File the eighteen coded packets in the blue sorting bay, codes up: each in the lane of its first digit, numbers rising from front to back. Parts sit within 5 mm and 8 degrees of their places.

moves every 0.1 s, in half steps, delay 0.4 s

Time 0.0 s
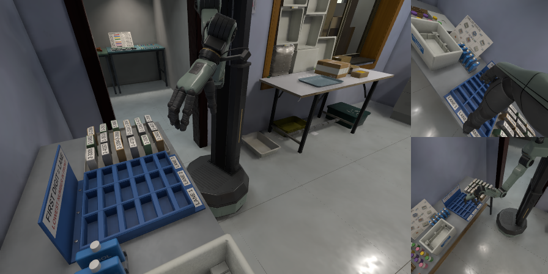C532 R493570385500600500431500428115t519487648i527625649m505626650r484626645e506566477

hold
B499500502
B497500507
B494500514
B491500521
R504498502 B487500528
B484500534
B482499540
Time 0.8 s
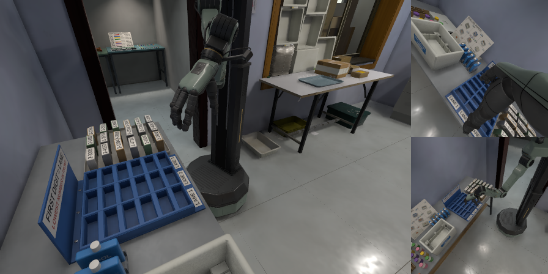C532 R497570385500600500432500426115t519487648i527625649m505626650r484626645e509566478

R502500500 B480499546
R502500500 B478499550
B475499554
R502498502 B473499558
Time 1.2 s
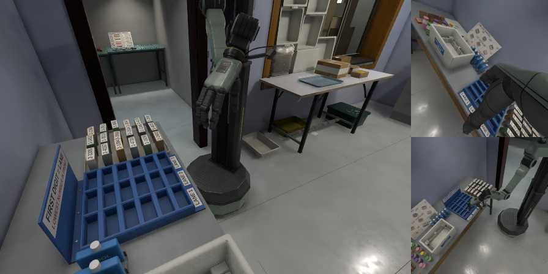C532 R516570389500600500439500421115t519487648i527625649m505626650r484626645e518566481

B472498562
B471498565
B470498565
B470498566
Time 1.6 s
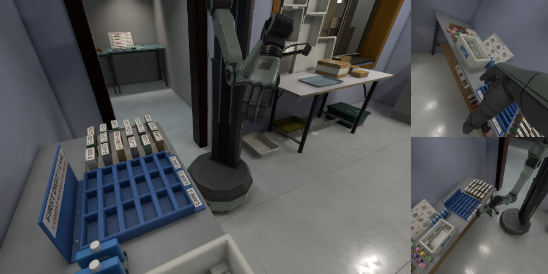C532 R550571398500600500452500412115t519487648i527625649m505626650r484626645e536566490

B470498567
B470498567
B470498566
B470498565
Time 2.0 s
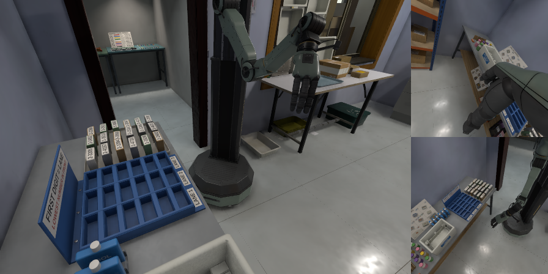C532 R595570422500600500473500404115t519487648i527625649m505626650r484626645e563566510

B471498562
B473498559
B475498554
B477498550
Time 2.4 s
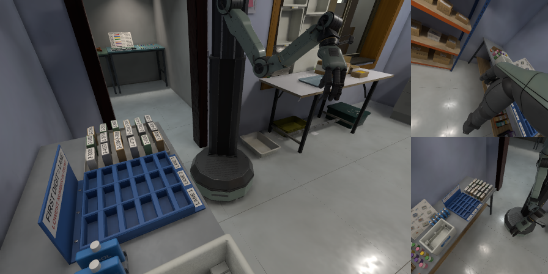C532 R626570448500600500491500400115t519487648i527625649m505626650r484626645e577566526

B479499545
B482499540
R498500498 B484499535
B487499530
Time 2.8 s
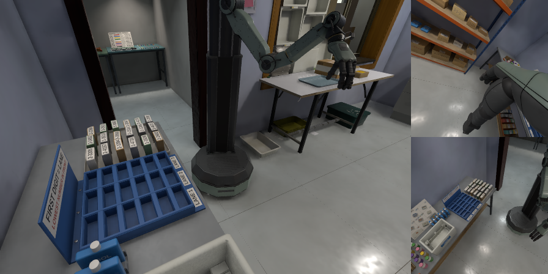C532 R652570479500600500509500400115t519487648i527625649m505626650r484626645e590566547

R498500498 B490499523
B493499516
R496502496 B496499509
B500499503
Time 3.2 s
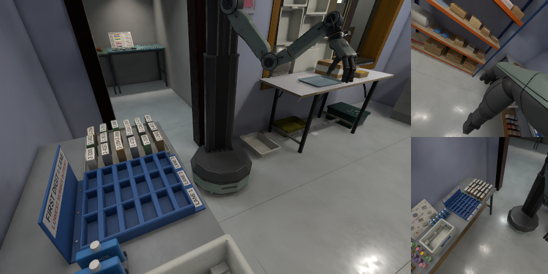C532 R667570503500600500522500402115t519487648i527625649m505626650r484626645e598566566

B505499499
B513499495
B520499493
B527499492
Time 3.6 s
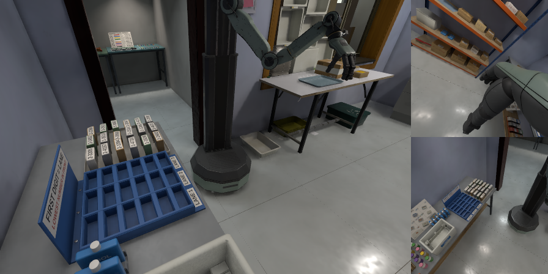C532 R670570509500600500525500403115t519487648i527625649m505626650r484626645e599566570

B534499490
B540499487
B545499483
B550499480
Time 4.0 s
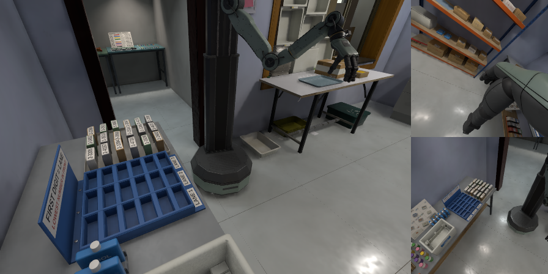C532 R668570499500600500522500402115t519487648i527625649m505626650r484626645e598566563

B555499478
R498500496 B558499477
B560499475
B562499473
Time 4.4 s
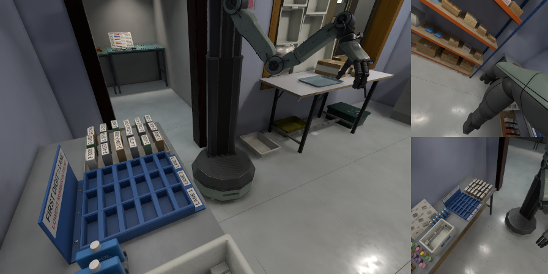C532 R664570469500600500515500401115t519487648i527625649m505626650r484626645e599566536

B563499472
B562499472
B561499472
B560499472
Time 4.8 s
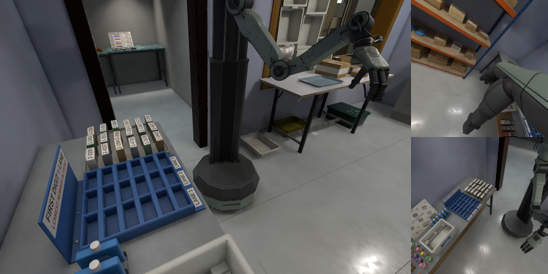C532 R657570437500600500508500400115t519487648i527625649m505626650r484626645e597566513

B557499473
B553499474
B549499476
R500498502 B544499479
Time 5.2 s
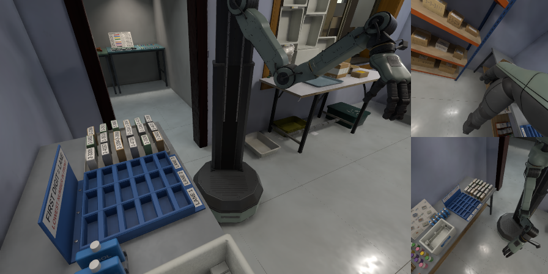C532 R644570396500600500498500400115t519487648i527625649m505626650r484626645e592566473

B538499482
R502498504 B532499485
B526500489
B518500493
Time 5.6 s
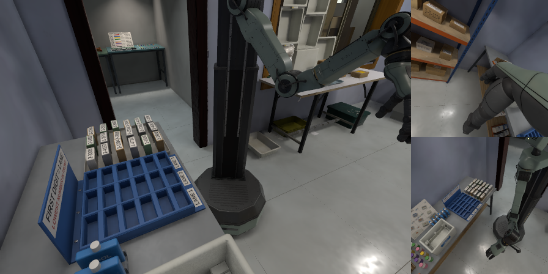C532 R632571366500600500491500400115t519487648i527625649m505626650r484626645e585566448

B511500494
hold
hold
B500500500
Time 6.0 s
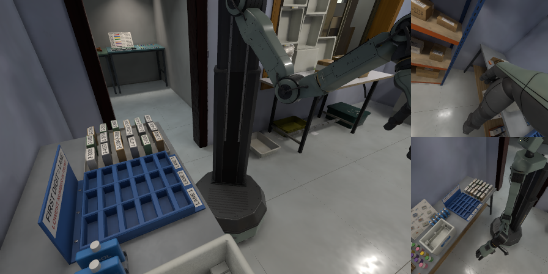C532 R626571353500600500488500401115t519487648i527625649m505626650r484626645e582566436

Rm500498500
Ri497500500m500477498r500488501
Ri495500500m501448482r500451492
Ri494500499m502437455r501431465
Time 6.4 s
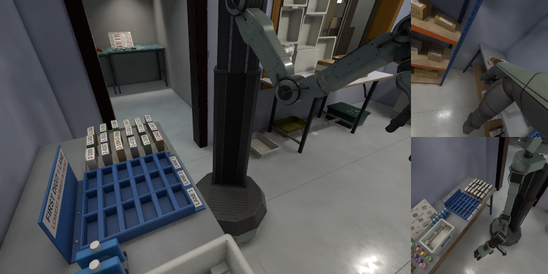C532 R625570351500600500487500401115t519487648i527625649m505626650r484626645e581566433

Ri495500499m502456451r503443438
Rm502482466r502475447
hold
Rm500498492r501500492
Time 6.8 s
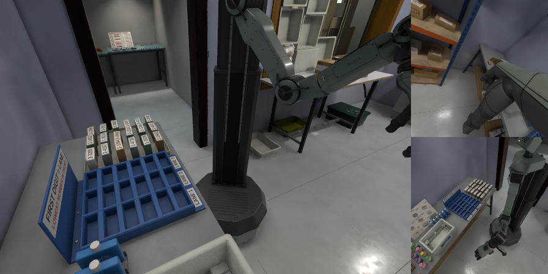C532 R625570351500600500487500401091t519487648i522623649m506570628r485574634e581566433

Ri500501500m500500495
R488500503t500503501i500498500
R470502504t500507501i500494500
R441508507t500510501i500491500
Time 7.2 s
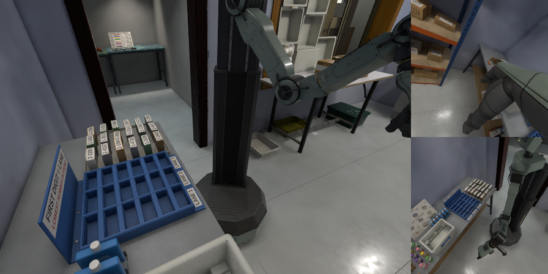C532 R625570351500600500487500401080t520487647i520620650m508552593r487549581e581566433

R415510509t500510500i500491499
R397512512t500510500i500491500
R392512516t500510500i500491500
R394514518t500511500i500490500
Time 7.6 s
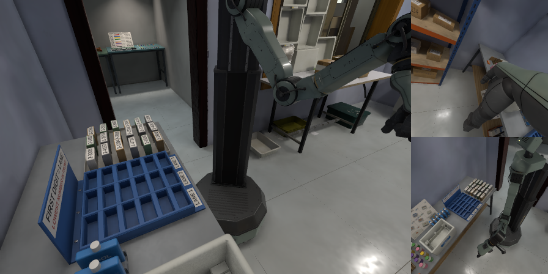C532 R618571352500600500487500401069t520494649i520613650m508553590r487548580e577569434

R396514518t500511500i500489500
R396514520t500511500i500489500
R396514522t500510500i500489500
R396516524t500510500i500495500
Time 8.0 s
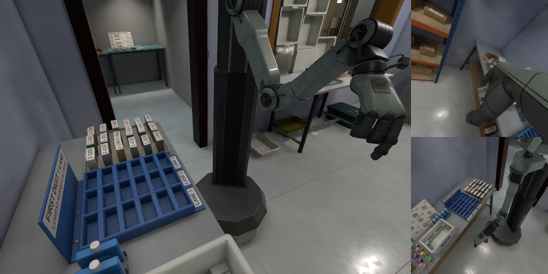C532 R595574355501600499487500401050t520507649i520601650m508553590r487548580e564577439

R396514526t500510500i500495500
R397514528t500500499m500500499
R397516530502504502500t500503499i500491499m500500497r500500497
R399516532502510502500t500501500i500499500m500499500r499500500
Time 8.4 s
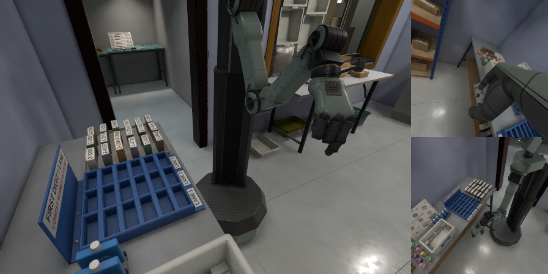C532 R572577360501600500488500401031t520521649i520588650m508553590r487548580e552584445

R401514536500512500500t500503500m500500501r500500501
R401516538500514500500t500502500i500499500r500500501
R402516540500516502500t500506499i501492498m500500497r500500497
R404516543502518502500t500499500i499500500m500500501r499500500
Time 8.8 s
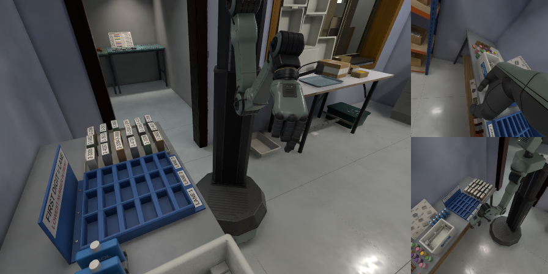C532 R550580367500600500484500401023t520525648i520582650m508552588r487548578e541588453

R404516545502520502500t499500501i499504501m500500501r500500501
R406516549500520502500i499505501
R408518551500520502500
R409518555500522502500
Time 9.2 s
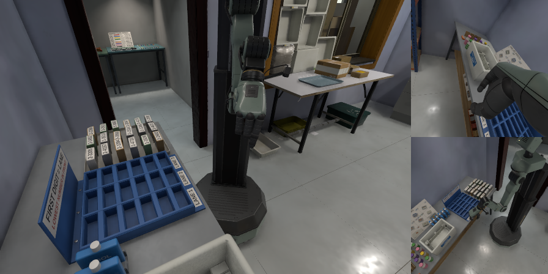C532 R528584376501600500473500404018t520529648i521580649m508552588r486548578e535591463

R411518559502524502500
R413516561502524504500
R415518561502524504500
R419518566500524502500
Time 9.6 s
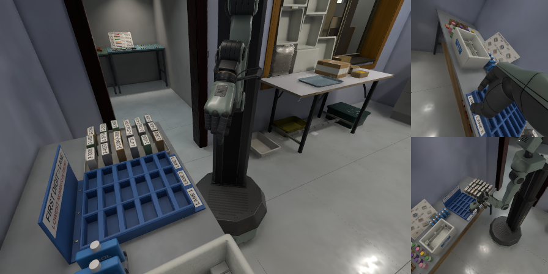C532 R508587388501600499458500409021t519528649i520585650m508552589r487548580e532593474

R420518570500524502500
R422518574502524502500
R426518574502524502500
R430518577502524502500
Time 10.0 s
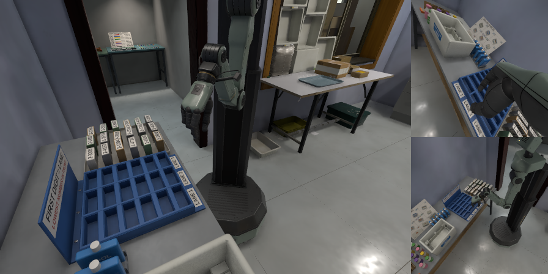C532 R491591400500600499445499417021t519528649i520585650m508552589r487548580e533594481

R431518581502524502500
R435518585502524502500
R439520587502522504500
R443518588502520504500
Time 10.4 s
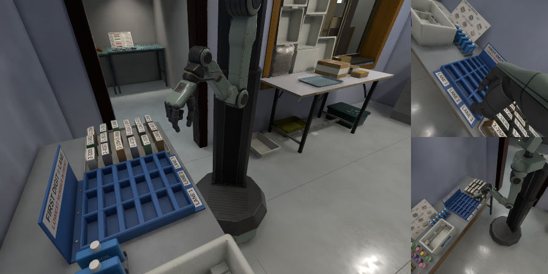C532 R475595416500600499431499428021t519528649i520585650m508552589r487548580e537594488

R447518590502520502500
R448518594502518500500
R450518594502516502500
R457518591502516502500
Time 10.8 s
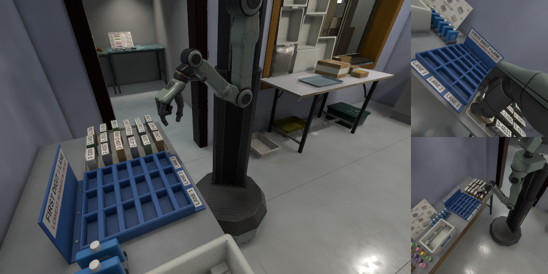C532 R459599438499600498419498442021t519528649i520585650m508552589r487548580e543594491

R465516586502512500500
R473512566502508500500
R482508545502506502500
R490504523
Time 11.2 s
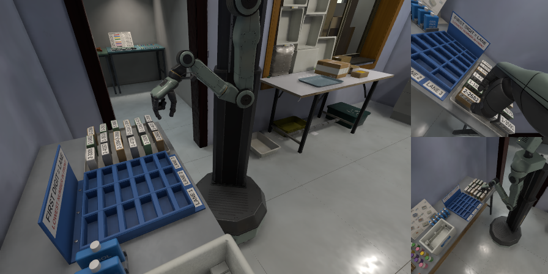C532 R449603458499600498412498452021t519528649i520585650m508552589r487548580e545594489

R495502508
hold
hold
R498500502
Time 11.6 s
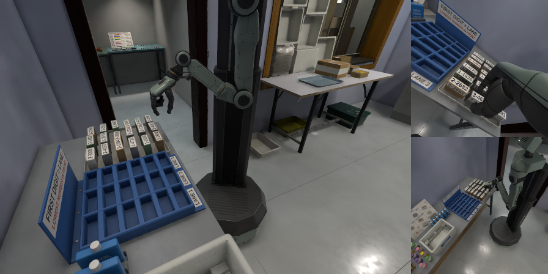C532 R445605469498600498410498456021t519528649i520585650m508552589r487548580e544594487

R489504511
R478508522
R461514539500502500500
R446518554500504502500
R437524561500502504500
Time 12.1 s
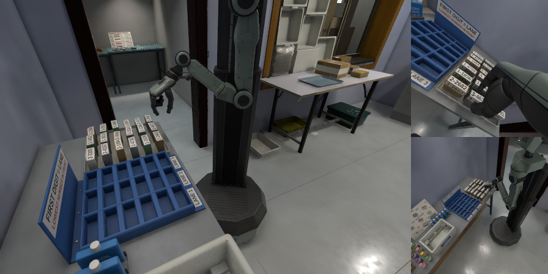C532 R445605470498600499410498456021t519528649i520585650m508552589r487548580e543594487

R437528563500502504500
R439534563500504504500
R441538560500504504500
R450540550500502504500
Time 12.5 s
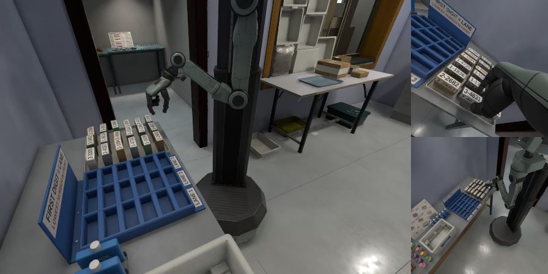C532 R435608480497600498409497458021t519528649i520585650m508552589r487548580e535594488

R459536541
R472528528
R483518517
R493508507
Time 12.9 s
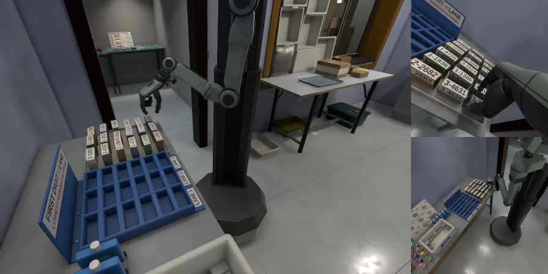C532 R423615492496600497409495459021t519528649i520585650m508552589r487548580e527594490

hold
hold
R500508498
R500518498500500502500
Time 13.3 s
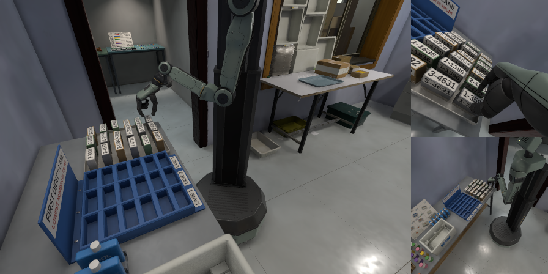C532 R416621498495600497409494459021t519528649i520585650m508552589r487548580e523593492

R502524498
R502526500
R500522500
R500514500
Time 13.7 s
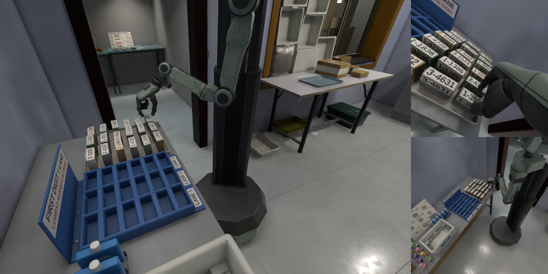C532 R416623498494600498409494459021t519528649i520585650m508552589r487548580e523593491

R500508500
hold
hold
hold
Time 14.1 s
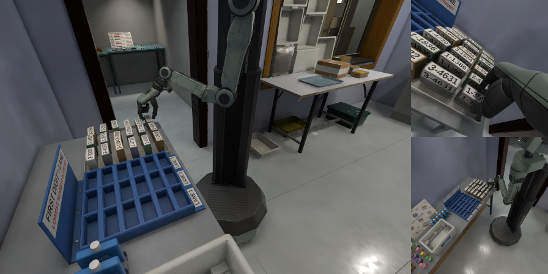C532 R416628498493600497409493459021t519528649i520585650m508552589r487548580e525593491

R500502498t500505500i500496500
R500504498t500507500i500495500
R500506500i500495500
R500506502t500502499i500498499
R500506500t501507498i501493498m500500499r500500499
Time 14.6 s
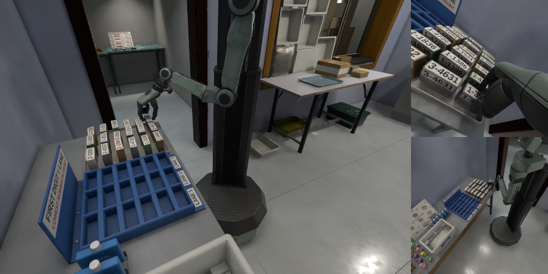C532 R416629498493600497409493459020t519529649i520584650m508552589r487548580e525594491

R500500500t501513497i502488497m500500496r500500496
R500484500t501516496i502485496
R500460500m500500496r500500496
R500430500t502515496m500500496r500500497
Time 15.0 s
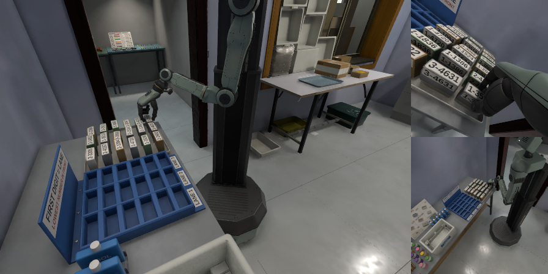C532 R416630498493600497409493459016t519532649i520581650m508552589r487548579e525594491

R500408500m500500496r500500497
R500398494m500500496r500501497
R499404482500498500500
R502438448m500500496r500501497
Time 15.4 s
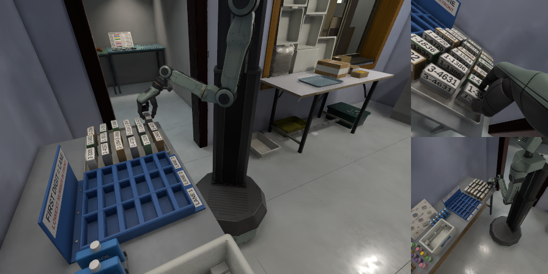C532 R416624498493600497409493459014t519533649i520581650m508552585r487549575e524593491

R505474412
R508494394m500501497r500501497
R509498392
R506498394
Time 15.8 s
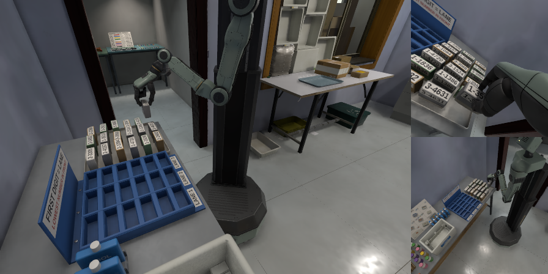C532 R416602493492600498409492459014t519533649i520581650m508552579r487550571e517592492

R506498394m500501499r500501499
R506500394
R506500394498498500500
R508500394
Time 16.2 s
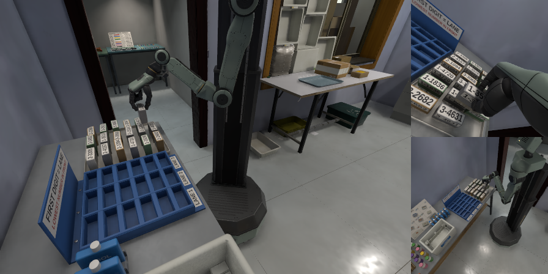C532 R418602470493600498409493459015t519533649i520581650m508553576r487551568e519593487

R508498394
R506498394
R506500396
R506500394500498500500
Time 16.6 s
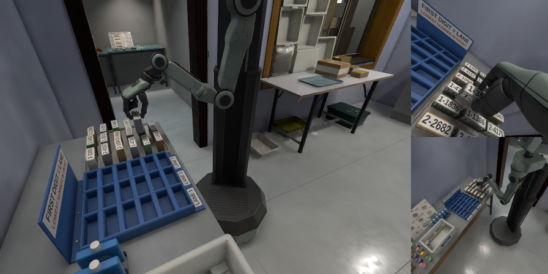C532 R419602446494600498409493458015t519533649i520581650m508554576r487552567e518593483

R508500394
R508498394
R506498394
R506498396
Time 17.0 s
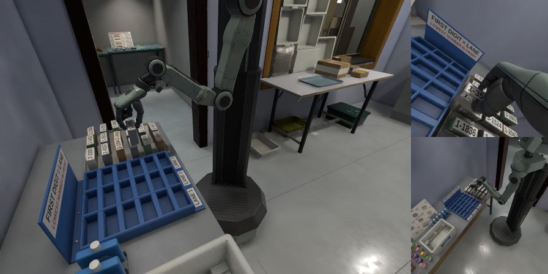C532 R420602426494600498409493458015t519533649i520581650m508554575r487552567e515592478

R506500396498498500500
R508500396
R508498394
R506498394
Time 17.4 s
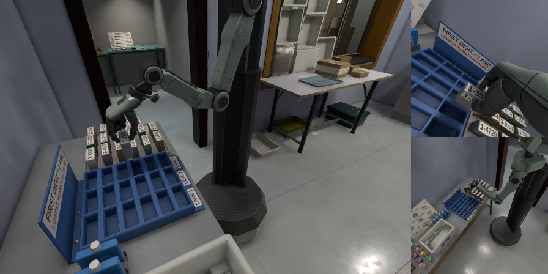C532 R421602399494600499410494458015t519533649i520581650m508554575r487552567e509588465

R506500396
R506500396
R506500396
R506504396
